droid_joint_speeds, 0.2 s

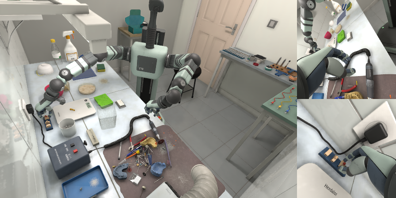R joints 113 6 -39 54 -16 -27 46, 666 -463 40, 0 0 -100, 70 -72 0, 9, tips 13 24 105, 13 54 106, 6 38 53, -8 36 47. L joints 123 18 37 64 12 -75 -110, 554 112 114, 0 0 -100, 35 94 0, 24, tips 12 -21 105, 20 -58 105, 5 -58 105, -8 -34 55. Torso joints 576. Base. Camera 1197 128 728, -78 -6 -62, -16 98 11

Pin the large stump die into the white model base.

[0.13, -0.10, -0.02, 0.23, -0.01, 0.07, -0.01, 1.00, 0.000, 0.000, 0.000, 0.000, 0.000, 0.000, 0.000, 0.000, 0.000, 0.000, 0.000, 0.000, 0.00, 0.00, 0.00, 0.00, 0.00, 0.00, 0.00, 0.70, 0.000, 0.000, 0.000, 0.000, 0.000, 0.000, 0.000, 0.000, 0.000, 0.000, 0.000, 0.000, 0.000, 0.000, 0.000, 0.00]
